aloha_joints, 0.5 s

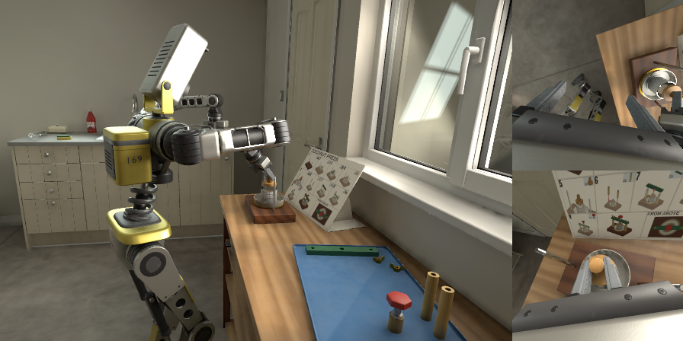R joints 96 10 -107 94 52 -72 -85, 539 21 168, 66 1 -75, 2 -100 0, 22. L joints 119 59 -104 113 108 -95 89, 388 251 280, 0 0 -100, 59 -81 0, 110. Torso joints 426. Base. Camera -328 -1094 546, 56 79 -24, 82 -57 3
[2.083, 1.033, -1.812, 1.976, 1.883, -1.654, 1.552, 1.00, 1.676, 0.170, -1.870, 1.641, 0.899, -1.259, -1.486, 0.20, 0.426, 0.000, 0.000, 0.000]

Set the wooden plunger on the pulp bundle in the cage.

[2.083, 1.034, -1.812, 1.977, 1.883, -1.654, 1.552, 1.00, 1.640, 0.158, -1.899, 1.634, 0.845, -1.250, -1.451, 0.00, 0.426, 0.000, 0.000, -0.001]
